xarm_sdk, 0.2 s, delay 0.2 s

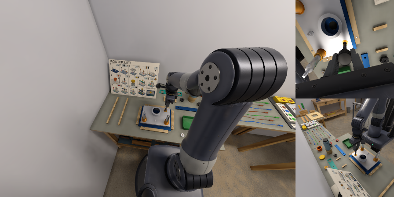R 430 88 139, 0 1 -100, 100 -1 0, 31. Base. Head 9 52. Camera 15 165 707, 61 9 -79, 15 -99 0
arm.set_servo_cartesian([429.7, 88.1, 139.3, -179.9, -0.3, 89.5])
arm.set_gripper_position(238)
base.move(0.0, 0.0, 0.0)
head.move(8.6, 52.0)

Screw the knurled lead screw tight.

arm.set_servo_cartesian([429.4, 87.8, 138.8, -180.0, -0.2, 39.1])
arm.set_gripper_position(6)
base.move(-0.2, -0.2, 0.0)
head.move(8.5, 51.9)
